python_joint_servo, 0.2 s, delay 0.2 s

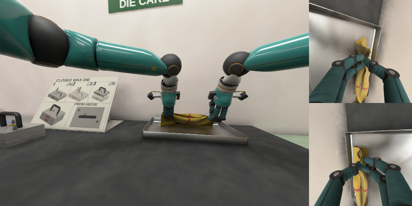R joints 96 56 -73 88 59 -63 -122, 689 -171 74, 61 4 -80, -79 -4 -61, 0, tips 0 -2 144, 12 16 144, -12 10 148. L joints 103 35 -77 79 -126 74 75, 673 26 73, 60 3 -80, 80 4 60, 0, tips 0 15 144, 12 1 145, -12 2 146. Torso joints 437. Base. Camera 195 14 178, 98 16 -10, 16 -99 0
right.servo_j([1.676, 0.981, -1.277, 1.538, 1.032, -1.103, -2.122])
right.gripper.move(0.000)
right.move_thumb(0.000, -0.002, 0.144)
right.move_index(0.012, 0.016, 0.144)
right.move_middle(-0.012, 0.010, 0.148)
left.servo_j([1.806, 0.610, -1.337, 1.384, -2.191, 1.298, 1.316])
left.gripper.move(0.000)
left.move_thumb(0.000, 0.015, 0.144)
left.move_index(0.012, 0.001, 0.145)
left.move_middle(-0.012, 0.002, 0.146)
torso.move(0.437)
base.move(0.000, 0.000, 0.000)

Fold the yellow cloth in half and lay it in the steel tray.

right.servo_j([1.619, 1.022, -1.291, 1.721, 0.952, -1.174, -1.937])
right.move_thumb(0.000, 0.010, 0.138)
right.move_index(0.012, 0.015, 0.143)
right.move_middle(-0.012, -0.006, 0.141)
left.servo_j([1.747, 0.661, -1.348, 1.541, -2.216, 1.300, 1.368])
left.gripper.move(0.001)
left.move_thumb(0.000, 0.005, 0.140)
left.move_index(0.012, 0.007, 0.142)
left.move_middle(-0.012, 0.011, 0.142)
